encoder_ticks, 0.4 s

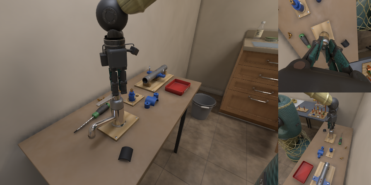R joints 156 4 29 106 -18 -56 162, 659 -11 959, 0 -1 -100, -81 58 -1, 19. Torso joints 418. Camera 351 297 1199, 49 -70 -52, -82 -58 0
3824,2098,2376,3249,1838,1407,3886,19,418

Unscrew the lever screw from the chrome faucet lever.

3823,2099,2377,3249,1836,1407,3881,0,418
